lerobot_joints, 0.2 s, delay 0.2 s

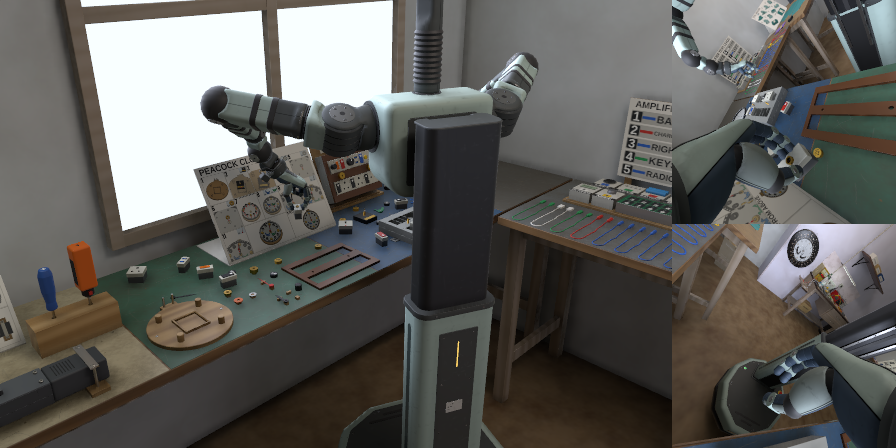R joints 116 46 28 112 61 -35 152, 282 -321 114, -1 -1 -100, -98 19 1, 24, tips 12 21 105, 20 58 105, 5 57 105, -8 34 55. L joints 119 62 36 111 35 -32 -136, 380 248 146, -1 0 -100, 12 99 0, 16, tips 13 -25 104, 21 -54 105, 5 -54 104, -8 -36 47. Torso joints 816. Base. Camera -1213 645 800, 87 -28 -40, -32 -95 -2
{"right_j1.pos": 115.6, "right_j2.pos": 46.3, "right_j3.pos": 27.6, "right_j4.pos": 111.9, "right_j5.pos": 61.0, "right_j6.pos": -35.5, "right_j7.pos": 151.9, "right_grip.pos": 29, "right_thumb_x.pos": 12.2, "right_thumb_y.pos": 21.2, "right_thumb_z.pos": 104.7, "right_index_x.pos": 19.8, "right_index_y.pos": 57.6, "right_index_z.pos": 105.1, "right_middle_x.pos": 5.3, "right_middle_y.pos": 57.2, "right_middle_z.pos": 105.0, "right_ring_x.pos": -8.4, "right_ring_y.pos": 34.0, "right_ring_z.pos": 55.5, "left_j1.pos": 118.5, "left_j2.pos": 62.0, "left_j3.pos": 36.0, "left_j4.pos": 110.6, "left_j5.pos": 34.7, "left_j6.pos": -31.7, "left_j7.pos": -136.4, "left_grip.pos": 20, "left_thumb_x.pos": 12.8, "left_thumb_y.pos": -25.4, "left_thumb_z.pos": 103.9, "left_index_x.pos": 20.6, "left_index_y.pos": -54.1, "left_index_z.pos": 104.9, "left_middle_x.pos": 5.5, "left_middle_y.pos": -54.2, "left_middle_z.pos": 104.4, "left_ring_x.pos": -8.3, "left_ring_y.pos": -35.8, "left_ring_z.pos": 46.8, "t1.pos": 816.5, "forward.pos": 0.0, "left.pos": 0.0, "turn_left.pos": 0.0}

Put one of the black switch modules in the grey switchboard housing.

{"right_j1.pos": 115.4, "right_j2.pos": 46.2, "right_j3.pos": 27.6, "right_j4.pos": 111.7, "right_j5.pos": 61.0, "right_j6.pos": -35.5, "right_j7.pos": 151.8, "right_grip.pos": 29, "right_thumb_x.pos": 12.2, "right_thumb_y.pos": 21.0, "right_thumb_z.pos": 104.7, "right_index_x.pos": 19.8, "right_index_y.pos": 57.8, "right_index_z.pos": 105.1, "right_middle_x.pos": 5.4, "right_middle_y.pos": 57.4, "right_middle_z.pos": 105.1, "right_ring_x.pos": -8.4, "right_ring_y.pos": 34.0, "right_ring_z.pos": 55.6, "left_j1.pos": 116.1, "left_j2.pos": 53.7, "left_j3.pos": 46.0, "left_j4.pos": 121.9, "left_j5.pos": 28.1, "left_j6.pos": -16.5, "left_j7.pos": -109.0, "left_grip.pos": 1, "left_thumb_x.pos": 16.6, "left_thumb_y.pos": -56.4, "left_thumb_z.pos": 88.9, "left_index_x.pos": 18.1, "left_index_y.pos": -38.9, "left_index_z.pos": 99.5, "left_middle_x.pos": 4.4, "left_middle_y.pos": -38.7, "left_middle_z.pos": 96.8, "left_ring_x.pos": -8.3, "left_ring_y.pos": -35.4, "left_ring_z.pos": 47.1, "t1.pos": 816.9, "forward.pos": 0.1, "left.pos": 0.0, "turn_left.pos": 0.0}
